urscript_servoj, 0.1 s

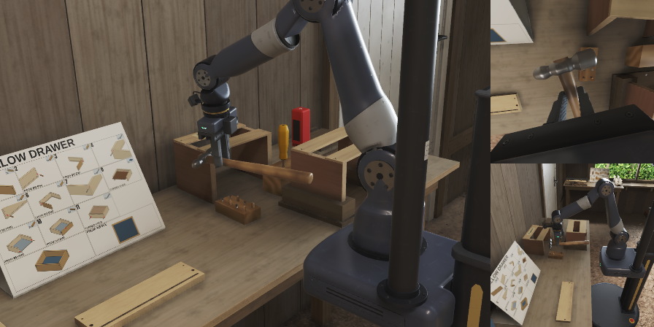R joints -9 30 87 -7 62 -1, 506 43 194, 4 -11 -99, 22 -97 12, 23. Torso joints 512. Base. Camera -492 1008 714, 64 -68 -36, -73 -68 -3
servoj([-0.1514, 0.5262, 1.5211, -0.1307, 1.0778, -0.0143])
rq_move(201)
set_torso([0.512])
set_base([0.000, 0.000, 0.0000])

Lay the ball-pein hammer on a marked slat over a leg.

servoj([-0.0668, 0.4948, 1.5141, -0.1286, 1.1237, 0.0380])
rq_move(255)
